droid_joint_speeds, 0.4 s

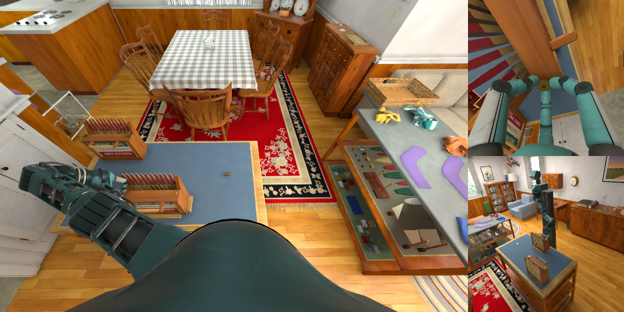R joints -66 63 30 -39 -110 -66, 369 481 1065, 6 0 -100, -59 81 -3, 19, tips 0 -22 151, 13 8 151, -13 8 152. Torso joints 806. Base. Camera 104 4 1692, 59 1 -81, 1 -100 0

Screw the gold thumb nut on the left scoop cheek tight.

[-0.04, -0.47, 0.97, -0.16, 0.44, -1.37, 0.85, 0.000, -0.020, 0.007, 0.022, 0.011, 0.009, -0.026, 0.014, 0.014, 0.000, 0.000, 0.000, 0.000]
